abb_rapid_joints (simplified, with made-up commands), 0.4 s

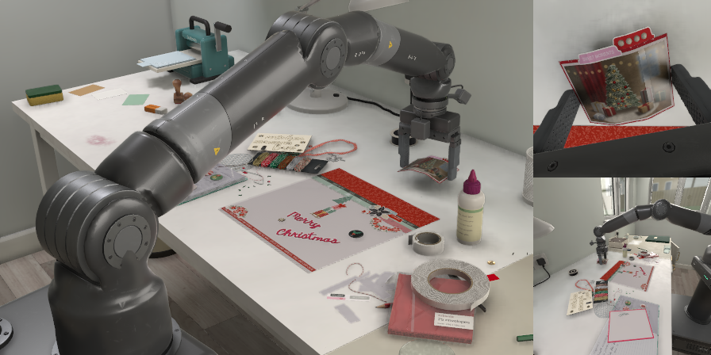R joints -3 67 6 46 -6 67 1, 834 67 40, 0 0 -100, 10 -99 0, 98. Camera -360 -784 702, 60 68 -42, 73 -68 -5
MoveAbsJ [-2.6,66.7,5.9,46.0,-5.9,67.3,1.3], v10, fine, tool0;
g_MoveTo 98.5;

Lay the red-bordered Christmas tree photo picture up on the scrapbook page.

MoveAbsJ [-4.7,62.2,5.7,53.7,-4.4,69.6,6.8], v80, fine, tool0;
g_MoveTo 98.1;
